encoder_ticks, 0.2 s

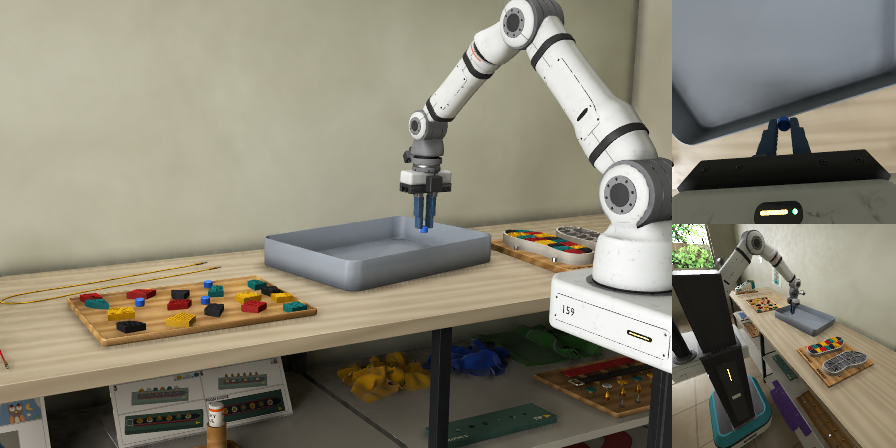R joints 86 39 92 1 49 5, 103 -584 127, 1 -1 -100, -100 3 -1, 18. Torso joints 507. Base. Camera 1209 1010 492, -47 -86 -19, -88 48 1
3026,2489,3098,2056,2600,2106,18,507,0,0,2048

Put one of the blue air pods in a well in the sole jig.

3088,2477,3123,2050,2591,2053,14,507,0,0,2048
